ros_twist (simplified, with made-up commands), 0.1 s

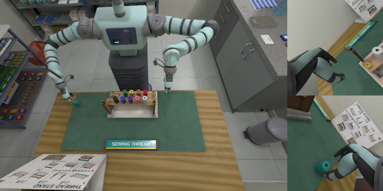R 413 -386 99, 0 0 -100, 97 26 0, 35, tips 12 6 104, 13 71 105, 5 36 63. L 447 269 268, 0 0 -100, -100 0 0, 25, tips 12 -13 104, 12 -65 105, 5 -36 62. Base. Camera 830 178 913, -48 -5 -88, -1 100 -5

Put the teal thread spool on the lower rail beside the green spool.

right_twist: {linear: {x: 0.009, y: 0.010, z: -0.096}, angular: {x: 0.00, y: 0.00, z: 0.00}}
right_gripper: {position: 0.030}
right_thumb: {thumb_x: -0.001, thumb_y: 0.060, thumb_z: 0.000}
right_index: {index_x: 0.000, index_y: -0.052, index_z: 0.000}
right_middle: {middle_x: 0.000, middle_y: 0.000, middle_z: 0.000}
left_twist: {linear: {x: 0.000, y: 0.000, z: 0.000}, angular: {x: 0.00, y: 0.00, z: 0.00}}
left_gripper: {position: 0.025}
left_thumb: {thumb_x: 0.000, thumb_y: 0.000, thumb_z: 0.000}
left_index: {index_x: 0.000, index_y: 0.000, index_z: 0.000}
left_middle: {middle_x: 0.000, middle_y: 0.000, middle_z: 0.000}
cmd_vel: {linear: {x: 0.000, y: 0.000}, angular: {z: 0.00}}
